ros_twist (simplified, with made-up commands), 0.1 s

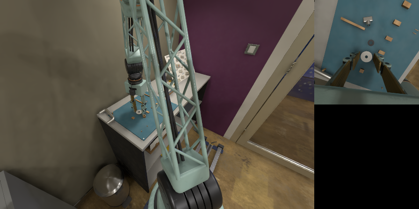R 534 -308 25, 0 0 -100, -97 -26 0, 58. Head -53 39. Camera 31 141 618, 46 -62 -63, -80 -60 0

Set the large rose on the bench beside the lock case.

twist: {linear: {x: 0.000, y: 0.000, z: 0.000}, angular: {x: 0.00, y: 0.00, z: 0.00}}
gripper: {position: 0.041}
head: {pan: 0.00, tilt: 0.00}
